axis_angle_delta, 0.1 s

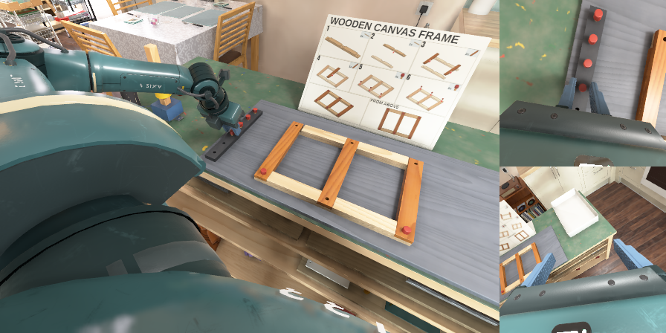R 376 -346 1287, 76 3 -65, -1 -100 -6, 110. L 405 537 904, 43 15 -89, 34 -94 1, 26. Base. Head 51 46. Camera 81 62 1336, 44 54 -72, 77 -64 0

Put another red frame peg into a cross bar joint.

right position: 0.0 0.0 0.0
left position: 0.0 0.0 0.0; gripper: 0.0
base: 0.0 0.0 0.0
